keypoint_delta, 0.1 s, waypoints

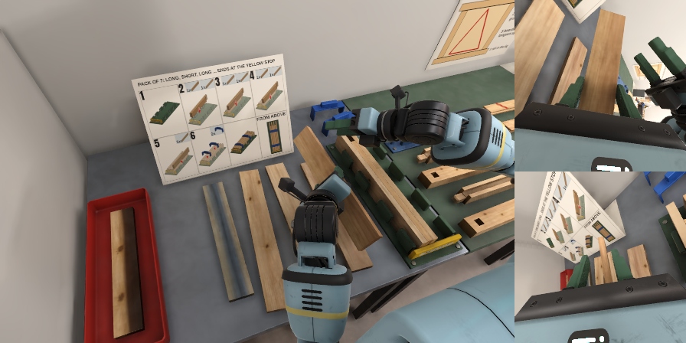R 203 495 548, -64 55 53, 74 62 26, 40. L 179 560 434, 32 45 84, 58 -79 20, 57. Base. Camera 699, 1 77 64, 100 -1 0

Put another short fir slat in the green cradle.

R497505499 L500500499494508499504493503 B500501500
